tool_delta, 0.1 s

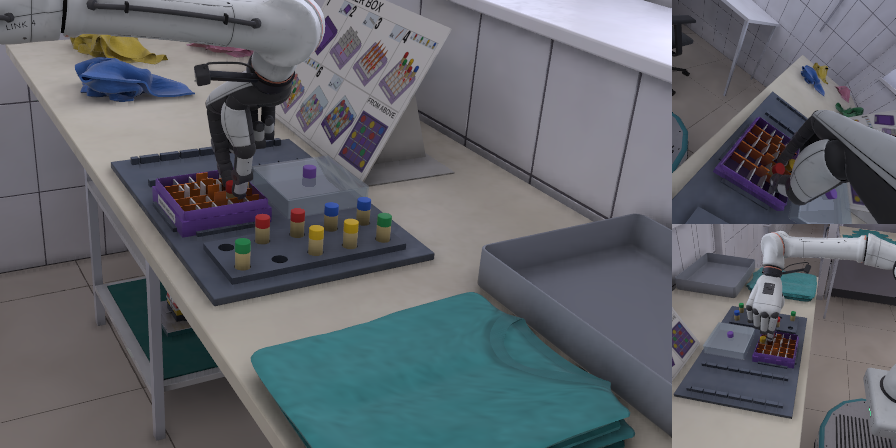R -127 531 1235, 1 100 -1, -47 2 88, 7, tips 22 45 177, 23 83 178, 9 62 97, -14 57 87, -30 57 78. Base. Camera 1460, 2 43 90, 100 -5 0

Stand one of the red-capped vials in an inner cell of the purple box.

R500500502500500500502t500498500i500502500m499500500r500500500l501500500 B500500500
